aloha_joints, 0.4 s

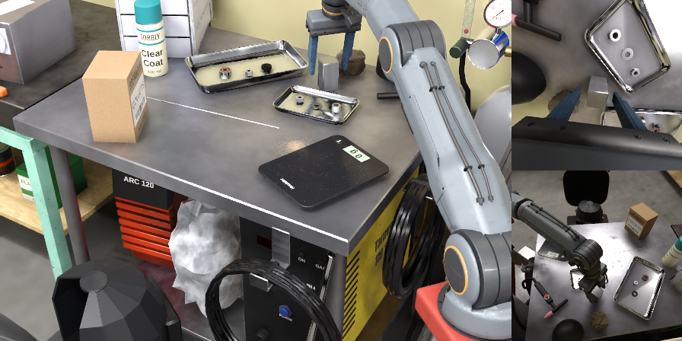R joints 94 57 38 0 73 -1, 25 -851 61, -1 -21 -98, 100 -6 0, 78. Torso joints 474. Camera 679 710 916, -23 -79 -57, -95 30 -3
[1.647, 0.994, 0.664, 0.008, 1.274, -0.016, 0.61, 0.474]

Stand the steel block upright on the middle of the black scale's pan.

[1.647, 0.996, 0.668, 0.008, 1.269, -0.016, 0.30, 0.474]
